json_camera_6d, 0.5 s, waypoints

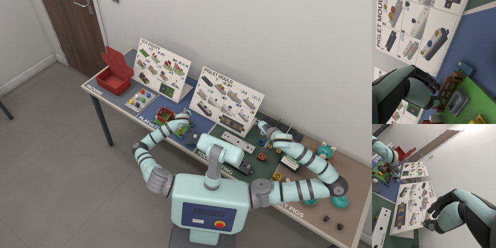R 356 29 1353, -1 21 98, -40 -89 19, 13, tips 12 26 105, 18 52 105, 3 53 105. L -10 -41 1758, -30 25 92, -56 74 -38, 14, tips 13 -26 105, 18 -52 105, 3 -52 105. Base. Camera 1420, 2 -60 -80
{"right": {"position": [0.356, 0.029, 1.353], "rotation": [-0.915, 0.394, -0.091, -0.404, -0.894, 0.192], "gripper": 0.013, "thumb": [0.012, 0.026, 0.105], "index": [0.018, 0.052, 0.105], "middle": [0.003, 0.053, 0.105]}, "left": {"position": [-0.010, -0.041, 1.758], "rotation": [0.776, 0.625, 0.080, -0.557, 0.739, -0.378], "gripper": 0.014, "thumb": [0.013, -0.026, 0.105], "index": [0.018, -0.052, 0.105], "middle": [0.003, -0.052, 0.105]}, "base": [0.000, 0.000, 0.000]}

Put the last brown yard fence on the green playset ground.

{"right": {"position": [0.457, 0.003, 1.515], "rotation": [-0.782, 0.614, -0.109, -0.622, -0.755, 0.205], "gripper": 0.014, "thumb": [0.013, 0.026, 0.105], "index": [0.018, 0.053, 0.105], "middle": [0.003, 0.053, 0.105]}, "left": {"position": [-0.027, -0.034, 1.568], "rotation": [0.691, 0.716, -0.102, -0.714, 0.654, -0.249], "gripper": 0.014, "thumb": [0.013, -0.026, 0.105], "index": [0.017, -0.053, 0.105], "middle": [0.003, -0.052, 0.105]}, "base": [0.000, 0.000, 0.000]}
